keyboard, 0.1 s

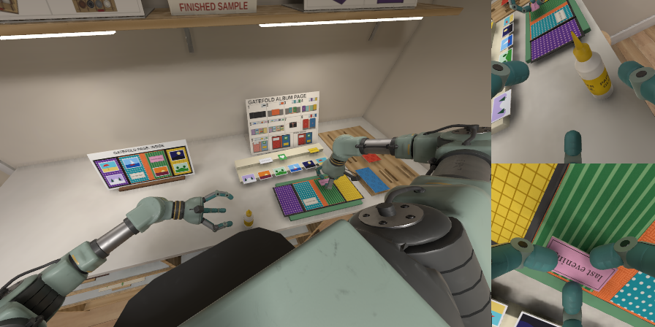R 386 647 450, 9 100 3, -97 9 -21, 30, tips 0 -23 132, 21 11 132, -19 10 132. L -69 565 265, 91 38 17, 21 -6 -97, 86, tips 0 51 146, 44 -25 147, -45 -26 147. Base. Head -29 49. Camera 685, 0 75 66, 100 0 0

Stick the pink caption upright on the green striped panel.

R> f5 x3
